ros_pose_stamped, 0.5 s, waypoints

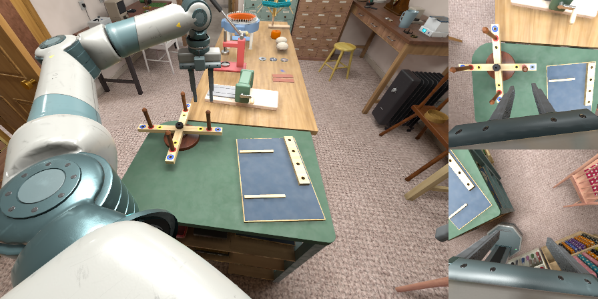R 466 -233 296, 0 0 -100, 0 -100 0, 128. L 527 521 257, 0 1 -100, 72 -69 -1, 46. Base. Head 41 48. Camera 114 53 655, 50 44 -74, 66 -75 0
right_pose: {position: {x: 0.4663, y: -0.2333, z: 0.2962}, orientation: {x: 1.000, y: 0.000, z: -0.001, w: 0.000}}
right_gripper: {position: 0.1280}
left_pose: {position: {x: 0.5272, y: 0.5206, z: 0.2569}, orientation: {x: -0.921, y: -0.391, z: 0.000, w: 0.003}}
left_gripper: {position: 0.0463}
base: {forward: 0.0000, left: 0.0000, turn_left: 0.000}
head: {pan: 0.722, tilt: 0.832}

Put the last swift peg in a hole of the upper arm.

right_pose: {position: {x: 0.4668, y: -0.2332, z: 0.2960}, orientation: {x: 1.000, y: 0.000, z: 0.000, w: 0.000}}
left_pose: {position: {x: 0.5146, y: 0.5122, z: 0.2663}, orientation: {x: -0.921, y: -0.391, z: 0.004, w: 0.003}}
